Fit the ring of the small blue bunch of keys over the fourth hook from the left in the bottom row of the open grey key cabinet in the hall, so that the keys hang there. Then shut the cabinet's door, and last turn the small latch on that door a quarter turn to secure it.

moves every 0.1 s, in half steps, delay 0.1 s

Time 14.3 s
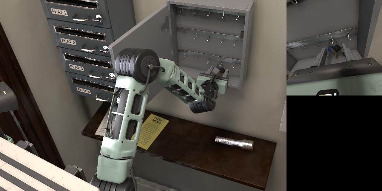C543 R557744531542515589590500457050e481669456

R503504510502500498497
R503506508
R501504508500500500497
R500504504500500500497
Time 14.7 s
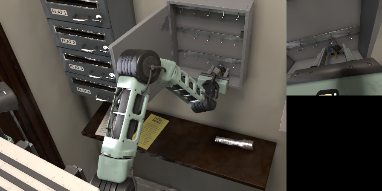C543 R558745533542514589590500457050e482671458

R498502500500500500497
R498500498500500500497
R496498498500500500497
R496498498500500500497
R496498498500500500497
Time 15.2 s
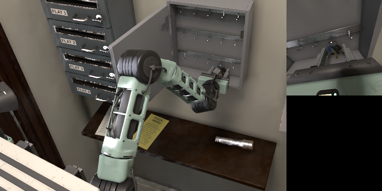C543 R558746533542514589590501457050e483672459

R498496498500500500497
R498496500500500500526
hold
hold
hold
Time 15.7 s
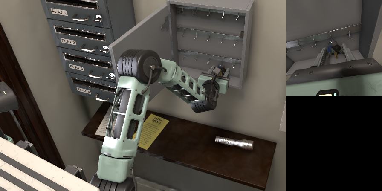C543 R558746534542514589590501457050e483672459

hold
hold
hold
hold
